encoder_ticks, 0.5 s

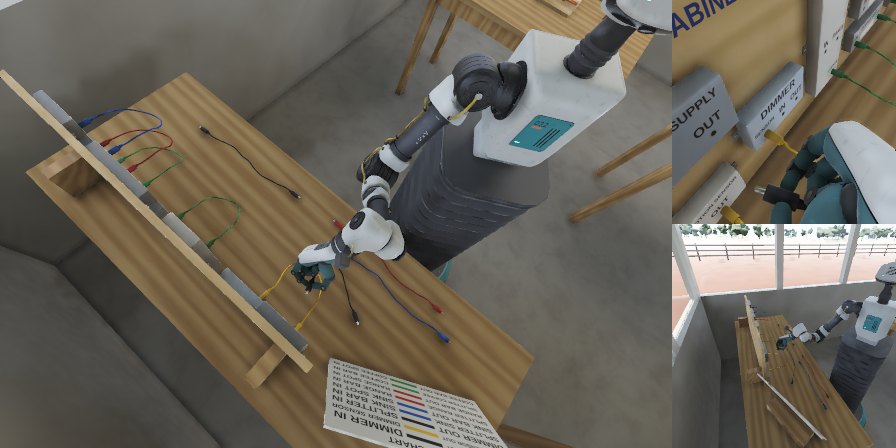R joints 17 26 109 -6 -100 112, 491 -446 230, 61 6 -79, -18 -96 -21, 3, tips 18 34 106, 19 58 108, 7 45 63, -10 43 56, -22 42 51. Torso joints 427. Base. Camera 645 -437 1009, -39 2 -92, -20 97 11
2238,2348,3288,1976,907,3318,3,18,34,106,19,58,108,7,45,63,-10,43,56,-22,42,51,427,0,0,2048

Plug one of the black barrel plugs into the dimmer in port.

2203,2496,3122,2180,955,3457,0,19,42,102,20,49,103,7,44,63,-11,43,56,-21,41,51,427,0,0,2048
